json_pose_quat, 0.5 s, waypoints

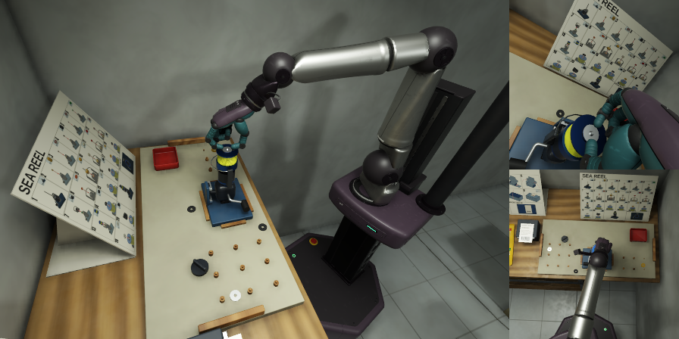R 492 -235 1072, 2 3 -100, 85 -53 0, 9, tips 17 29 107, 18 63 108, 7 44 66, -10 41 59, -22 41 53. Base. Camera 809 232 1484, -52 -57 -64, -79 61 9
{"arm": {"position": [0.492, -0.235, 1.072], "rotation": [0.007, -0.873, -0.487, -0.014], "gripper": 0.009, "thumb": [0.017, 0.029, 0.107], "index": [0.018, 0.063, 0.108], "middle": [0.007, 0.044, 0.066], "ring": [-0.010, 0.041, 0.059], "little": [-0.022, 0.041, 0.053]}, "base": [0.000, 0.000, 0.000]}

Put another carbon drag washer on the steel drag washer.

{"arm": {"position": [0.491, -0.235, 1.072], "gripper": 0.018, "thumb": [0.017, 0.024, 0.107], "index": [0.017, 0.069, 0.108], "middle": [0.007, 0.043, 0.071], "ring": [-0.010, 0.040, 0.063], "little": [-0.022, 0.041, 0.056]}}
